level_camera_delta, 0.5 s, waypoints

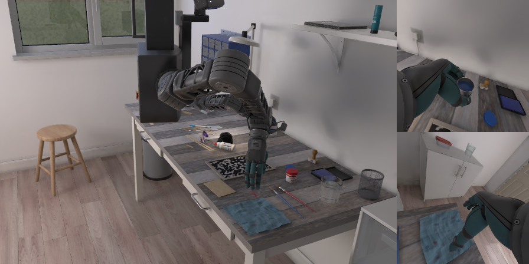R 228 622 1120, 10 99 -4, -36 0 -93, 96, tips 15 -12 123, 21 106 124, 4 106 125, -13 107 122. L 359 620 1596, 58 69 -42, -59 0 -81, 37, tips 16 -20 124, 24 -71 125, 6 -73 125, -10 -43 56. Base. Camera 772, 1 37 93, 100 -2 0

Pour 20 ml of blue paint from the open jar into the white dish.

R500500500 L500500500500500500486t500486497i499506499m500507498r500500500 B459643528
